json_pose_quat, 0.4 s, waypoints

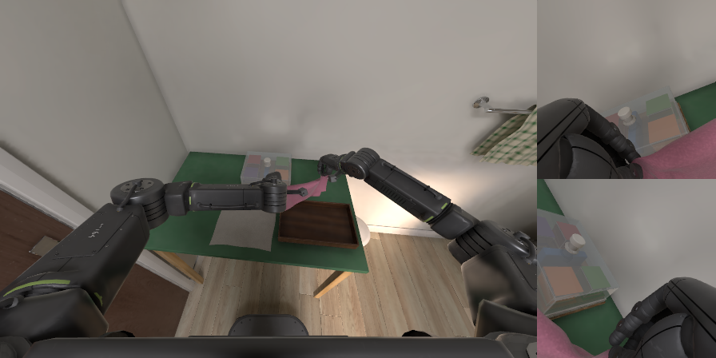R 606 -212 210, 16 3 -99, 91 38 16, 0, tips 14 36 102, 19 48 106, 4 46 105, -10 40 102, -24 74 92. L 532 -44 210, 25 -21 -94, -96 -21 -20, 0, tips 14 -39 102, 17 -49 106, 4 -46 105, -11 -41 102, -23 -42 92. Base. Head 0 49. Camera 132 -2 719, 66 0 -75, 0 -100 0
{"right": {"position": [0.606, -0.212, 0.210], "rotation": [0.059, 0.556, 0.827, 0.056], "gripper": 0.000, "thumb": [0.014, 0.036, 0.102], "index": [0.019, 0.048, 0.106], "middle": [0.004, 0.046, 0.105], "ring": [-0.010, 0.040, 0.102], "little": [-0.024, 0.074, 0.092]}, "left": {"position": [0.532, -0.044, 0.210], "rotation": [0.004, 0.759, -0.629, 0.166], "gripper": 0.000, "thumb": [0.014, -0.039, 0.102], "index": [0.017, -0.049, 0.106], "middle": [0.004, -0.046, 0.105], "ring": [-0.011, -0.041, 0.102], "little": [-0.023, -0.042, 0.092]}, "base": [0.000, 0.000, 0.000], "head": [-0.001, 0.851]}

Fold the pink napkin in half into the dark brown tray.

{"right": {"rotation": [0.059, 0.556, 0.827, 0.055], "thumb": [0.015, 0.050, 0.096], "index": [0.017, 0.033, 0.100], "middle": [0.004, 0.041, 0.103], "ring": [-0.010, 0.041, 0.102], "little": [-0.023, 0.075, 0.092]}, "left": {"position": [0.532, -0.043, 0.210], "thumb": [0.015, -0.052, 0.096], "index": [0.017, -0.037, 0.101], "middle": [0.004, -0.040, 0.102], "little": [-0.023, -0.043, 0.092]}, "base": [-0.014, 0.011, -0.122], "head": [-0.007, 0.851]}
